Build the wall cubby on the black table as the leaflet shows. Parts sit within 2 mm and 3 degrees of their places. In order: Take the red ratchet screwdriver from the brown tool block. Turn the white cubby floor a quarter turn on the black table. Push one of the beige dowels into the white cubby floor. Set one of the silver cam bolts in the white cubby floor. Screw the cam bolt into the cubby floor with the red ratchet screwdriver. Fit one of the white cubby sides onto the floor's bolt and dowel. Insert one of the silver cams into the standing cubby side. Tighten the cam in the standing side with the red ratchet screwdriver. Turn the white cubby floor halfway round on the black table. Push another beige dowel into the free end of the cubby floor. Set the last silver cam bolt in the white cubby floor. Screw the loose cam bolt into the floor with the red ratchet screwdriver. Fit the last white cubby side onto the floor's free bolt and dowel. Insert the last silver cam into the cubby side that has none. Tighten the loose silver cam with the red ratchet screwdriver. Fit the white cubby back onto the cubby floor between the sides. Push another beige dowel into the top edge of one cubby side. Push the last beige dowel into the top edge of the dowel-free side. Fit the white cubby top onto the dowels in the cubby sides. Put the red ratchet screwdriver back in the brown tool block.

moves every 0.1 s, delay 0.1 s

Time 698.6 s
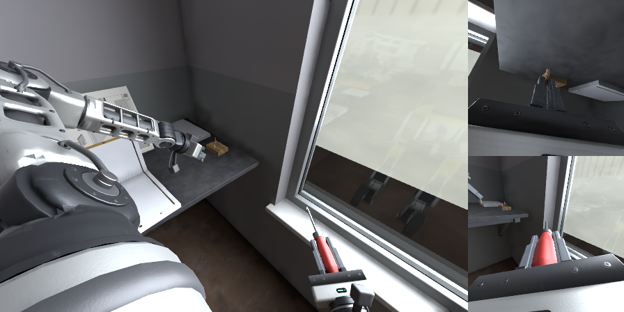C536 R556620317497497600595470502027e573607193 L467612395536574557416499554006e412529321 E549536

L478501457500519500500
L480501457500519500500
L475502451499522500500
L470502443499525500500
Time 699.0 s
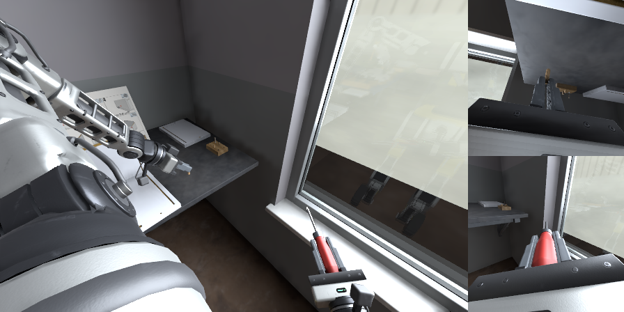C536 R556620317497497600595470502027e573607193 L458613376551574544435499576006e415512317 E549536

L467502438499526500500
L467502437500527500500
L467503437500528500500
L467503438500527500500
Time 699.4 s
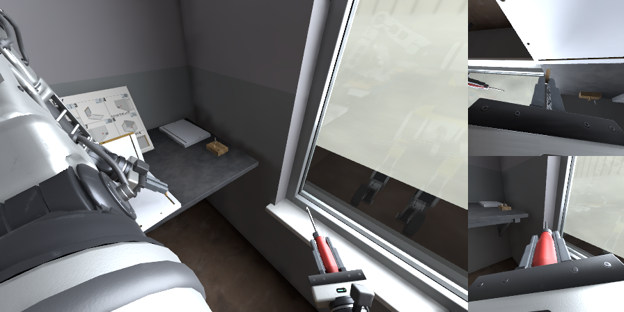C536 R556620317497497600595470502027e573607193 L444613350563574522468499595006e417505314 E549536

L471502447499523500500
L478501460499517500500
L488502478499510500500
L495501492500504500500
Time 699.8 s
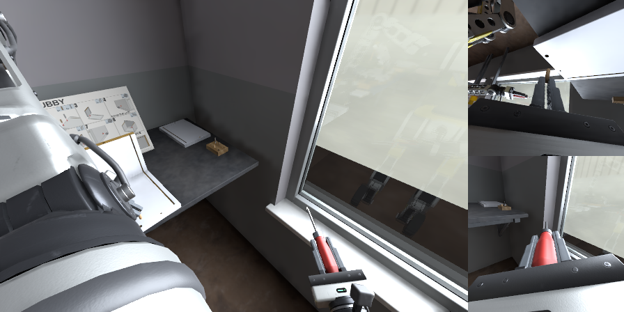C536 R556620317497497600595470502027e573607193 L434614330567574502497500600006e417505314 E549536

L499501499
hold
L500501501
L500506501
L499513501
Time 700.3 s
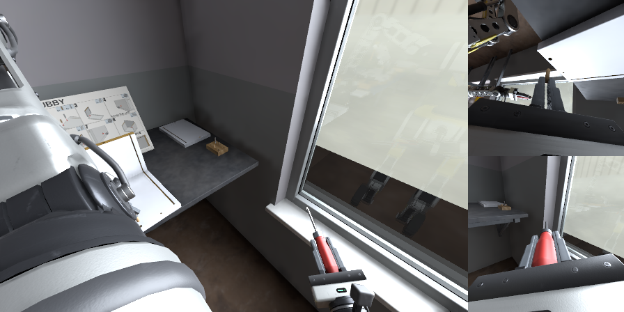C536 R556620317497497600595470502027e573607193 L433614329567574501499500600006e417505314 E549536

L499513501
L500509501
L500506500
L500506500
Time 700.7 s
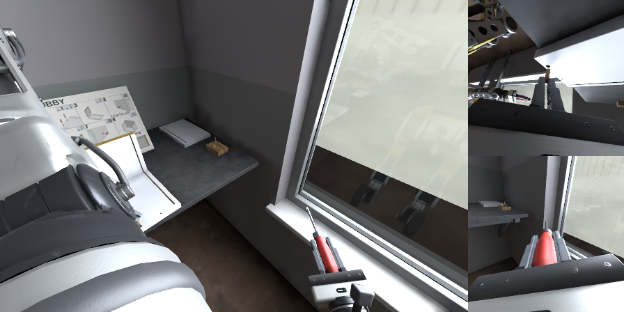C536 R556620317497497600595470502027e573607193 L433618329567574501499500600006e415509315 E549536

L499505500
L499505500
L499506500
hold
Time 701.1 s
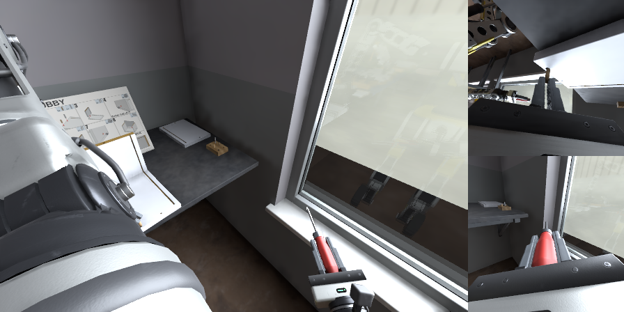C536 R556620317497497600595470502027e573607194 L433620329568574501499500600006e415511316 E549536

L500506500
hold
hold
L500499500
L500493500
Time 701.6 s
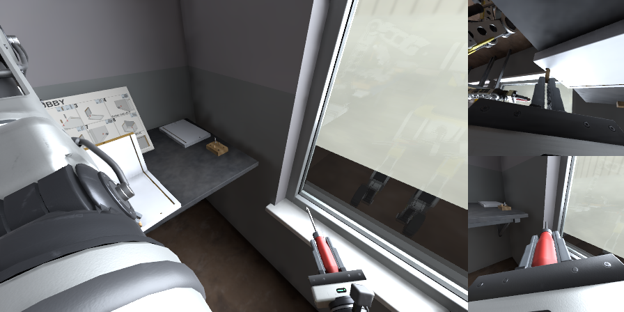C536 R556620317497497600595470502027e573607194 L433620329568574501499500600006e415511316 E549536

L501487500
L501486499
L500491500
hold
